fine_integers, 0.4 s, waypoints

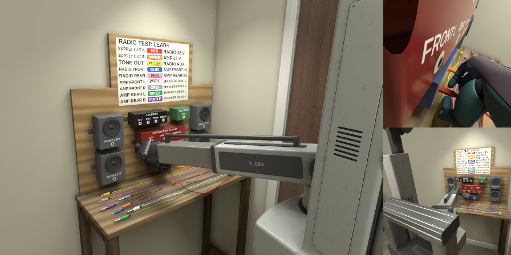R 828 154 907, 42 -8 -90, 20 -96 18, 0, tips 15 34 105, 18 65 104, 7 33 72, -8 29 67, -17 31 58. Base. Camera -273 644 1419, 83 -50 -24, -51 -86 2
82814,15389,90714,29226,3568,6347,14,1465,3367,10480,1802,6504,10390,686,3258,7184,-764,2873,6657,-1732,3078,5795,0,0,0

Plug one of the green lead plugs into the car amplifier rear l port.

82623,15407,91141,29226,3573,6349,406,1682,3078,10365,1772,6486,10446,590,3534,8303,-852,3088,7653,-1739,3176,6901,-4,-1,0
